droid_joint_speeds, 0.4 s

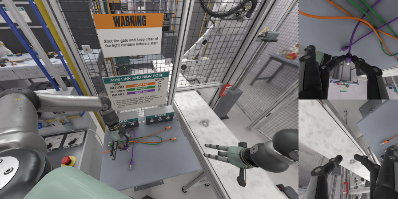R joints 104 57 -116 135 -69 -24 74, 451 -249 1085, 34 0 -94, 0 100 0, 29, tips 0 -24 145, 23 98 133, 0 22 147, -23 98 133. L joints 79 69 -110 110 -58 13 -79, 357 284 964, -22 -40 -89, 89 -46 -1, 11, tips 0 16 144, 23 -87 141, 0 -13 146, -23 -87 142. Torso joints 907. Base. Head 21 42. Camera 133 31 1640, 69 27 -67, 37 -93 0

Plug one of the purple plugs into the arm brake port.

[0.00, 0.00, 0.00, 0.00, 0.00, 0.00, 0.00, 0.77, 0.000, 0.000, 0.000, 0.000, 0.000, 0.000, 0.000, 0.000, 0.000, 0.000, 0.000, 0.000, -0.09, 0.20, 0.03, 0.14, 0.32, -0.18, 0.60, 1.00, 0.000, 0.000, 0.000, 0.000, 0.000, 0.000, 0.000, 0.000, 0.000, 0.000, 0.000, 0.000, 0.000, 0.000, 0.000, 0.000, 0.00, 0.00]
